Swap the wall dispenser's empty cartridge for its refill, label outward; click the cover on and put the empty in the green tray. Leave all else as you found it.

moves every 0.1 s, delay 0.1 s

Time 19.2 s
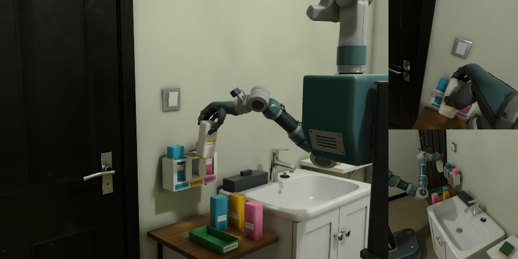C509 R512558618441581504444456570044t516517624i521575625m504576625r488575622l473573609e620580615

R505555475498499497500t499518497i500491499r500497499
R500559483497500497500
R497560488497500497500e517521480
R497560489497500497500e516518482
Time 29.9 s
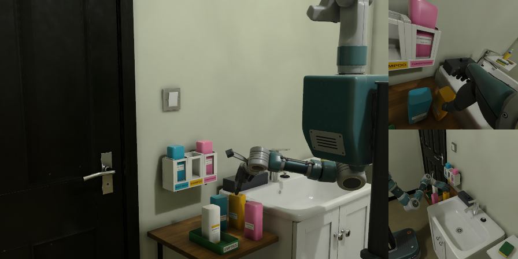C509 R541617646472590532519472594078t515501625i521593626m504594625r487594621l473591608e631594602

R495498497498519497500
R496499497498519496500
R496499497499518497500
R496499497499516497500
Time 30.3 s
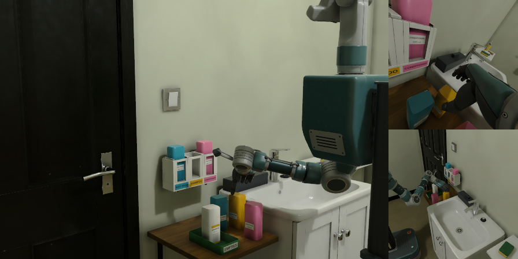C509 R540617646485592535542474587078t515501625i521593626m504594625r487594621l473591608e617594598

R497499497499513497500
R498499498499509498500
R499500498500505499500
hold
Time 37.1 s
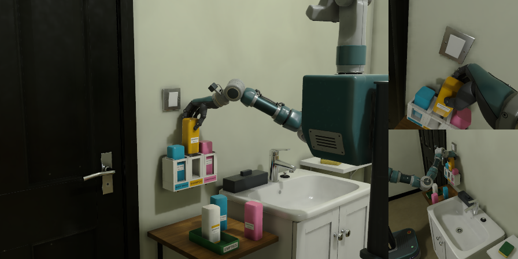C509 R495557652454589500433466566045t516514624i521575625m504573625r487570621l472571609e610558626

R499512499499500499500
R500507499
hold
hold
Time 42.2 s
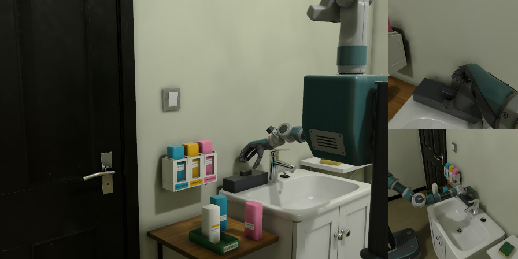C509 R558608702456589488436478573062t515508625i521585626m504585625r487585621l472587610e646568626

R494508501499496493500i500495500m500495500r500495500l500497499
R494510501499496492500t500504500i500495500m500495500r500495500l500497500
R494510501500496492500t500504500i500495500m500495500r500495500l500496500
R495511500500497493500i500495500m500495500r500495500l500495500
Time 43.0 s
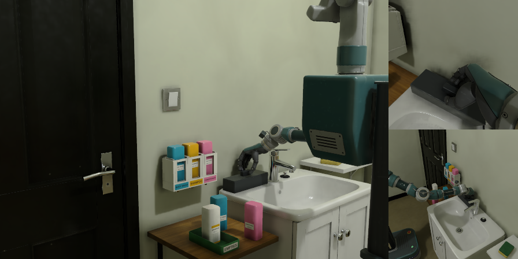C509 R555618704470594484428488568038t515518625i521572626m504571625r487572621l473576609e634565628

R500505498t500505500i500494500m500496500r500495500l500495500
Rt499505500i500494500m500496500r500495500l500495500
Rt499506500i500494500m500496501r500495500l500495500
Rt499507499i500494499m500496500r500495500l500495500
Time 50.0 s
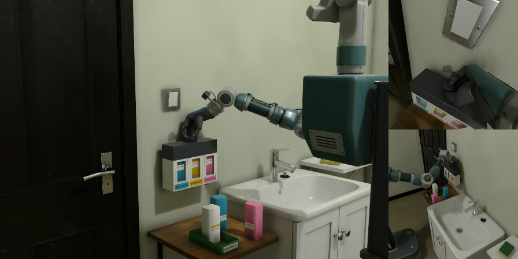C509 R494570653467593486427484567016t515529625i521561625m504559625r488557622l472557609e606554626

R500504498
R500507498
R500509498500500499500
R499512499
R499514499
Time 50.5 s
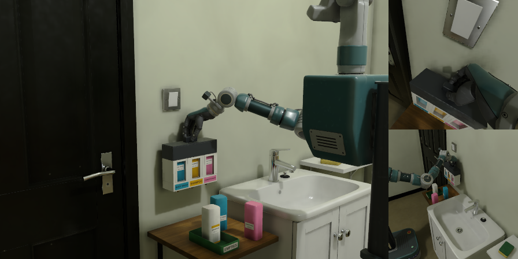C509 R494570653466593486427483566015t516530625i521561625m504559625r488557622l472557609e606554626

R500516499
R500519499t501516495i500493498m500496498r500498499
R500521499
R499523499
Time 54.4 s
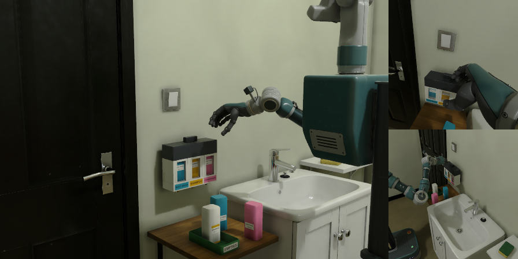C509 R523557633437578494447464577061t515509625i522584626m504584625r487585622l472587609e638572624

R501500497
hold
hold
R500500498
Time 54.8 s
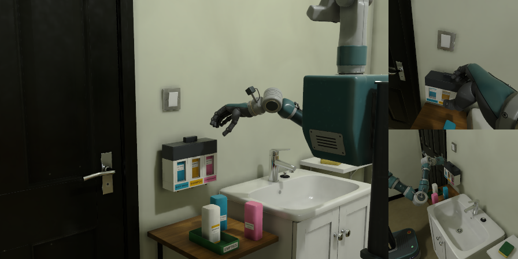C509 R523557632437577494447463577061t515509625i522584626m504584625r487585622l472587609e638572624

hold
hold
hold
hold
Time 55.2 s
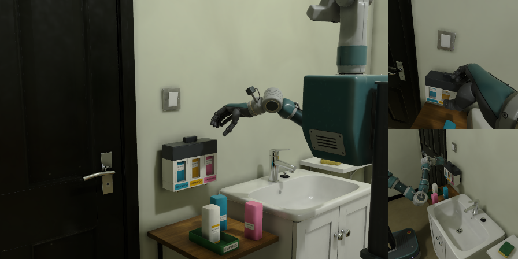C509 R523557632437577494447463577061t515509625i522584626m504584625r487585622l472587609e639572624

hold
hold
hold
hold
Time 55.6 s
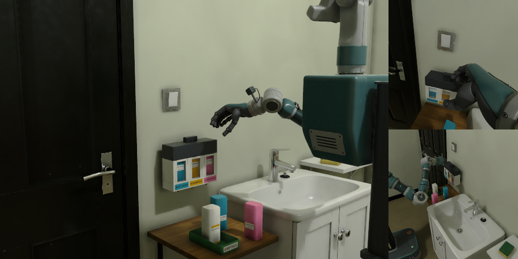C509 R523557632437577494447463577061t515509625i522584626m504584625r487585622l472587609e639572624

done
